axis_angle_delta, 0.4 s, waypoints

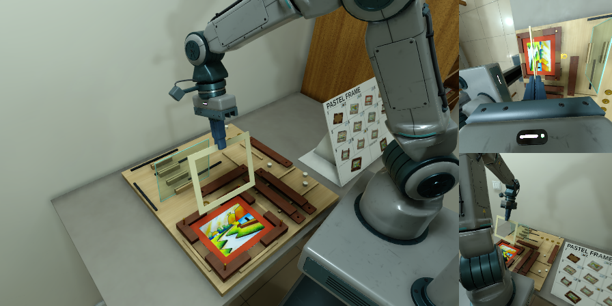R 448 182 286, -32 10 -94, 93 -13 -33, 1. Base. Camera 61 612 731, 49 -60 -63, -75 -66 4

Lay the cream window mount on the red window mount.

position: -6.2 0.4 -7.0; rotation: 0.44 0.89 -0.12 5.6; gripper: 0.0
